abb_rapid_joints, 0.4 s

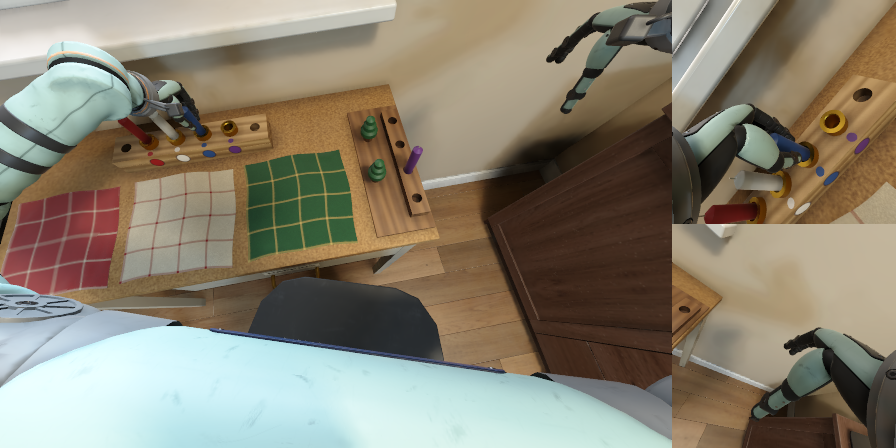R joints 136 90 -122 122 -121 60 -132, 519 -280 984, 0 0 -100, 100 0 0, 81, tips 13 -10 103, 18 89 104, 3 90 105. L joints 22 75 -9 120 73 -85 75, 499 376 852, 1 -1 -100, -98 -18 -1, 12, tips 13 -24 105, 18 -50 106, 3 -48 105. Torso joints 174. Base. Head 7 59. Camera 165 9 1260, 31 6 -95, 12 -99 -3
T_ROB_R: MoveAbsJ [136.0,90.1,-122.2,122.0,-121.0,60.3,-131.9], vmax, fine, tool0;
T_ROB_R: g_MoveTo 80.6;
T_ROB_R: Set_thumb [12.6,-10.3,103.3];
T_ROB_R: Set_index [17.8,89.0,104.3];
T_ROB_R: Set_middle [3.4,89.6,105.3];
T_ROB_L: MoveAbsJ [21.6,74.9,-9.1,119.5,73.0,-84.7,75.2], vmax, fine, tool0;
T_ROB_L: g_MoveTo 12.2;
T_ROB_L: Set_thumb [13.4,-24.1,104.6];
T_ROB_L: Set_index [18.1,-49.6,105.8];
T_ROB_L: Set_middle [3.4,-48.2,105.0];
Set_torso [173.7];
Set_base [0.0,0.0,0.0];
Set_head [7.3,59.2];

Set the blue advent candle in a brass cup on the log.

T_ROB_L: MoveAbsJ [21.6,74.8,-9.1,119.5,73.0,-84.7,75.1], vmax, fine, tool0;
T_ROB_L: g_MoveTo 18.9;
T_ROB_L: Set_thumb [13.3,-21.1,104.9];
T_ROB_L: Set_index [16.6,-53.7,106.3];
T_ROB_L: Set_middle [3.3,-51.8,105.4];
